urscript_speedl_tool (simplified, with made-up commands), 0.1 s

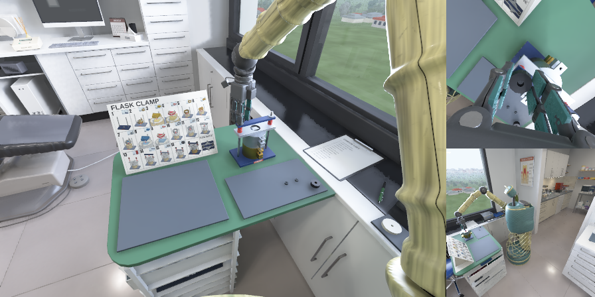R 71 424 701, 0 100 0, 68 0 74, 34. Base. Head -5 40. Camera 656, 0 64 76, 100 0 0

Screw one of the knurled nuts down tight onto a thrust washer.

speedl(in_tool([-0.001, 0.001, 0.011, -0.05, -0.07, -0.74]), a=5)
rq_move(156)
set_base([0.000, 0.000, 0.00])
set_head([0.00, 0.00])
